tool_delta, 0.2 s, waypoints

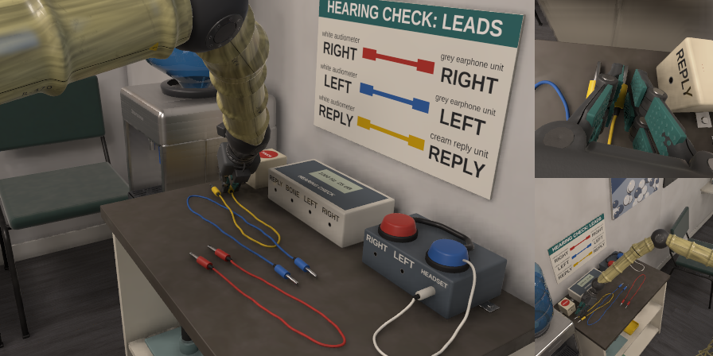R -82 484 1169, -21 71 67, 95 0 30, 13. Camera 516, 0 38 93, 100 -1 0

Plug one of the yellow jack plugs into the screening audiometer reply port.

R504500493500499499487
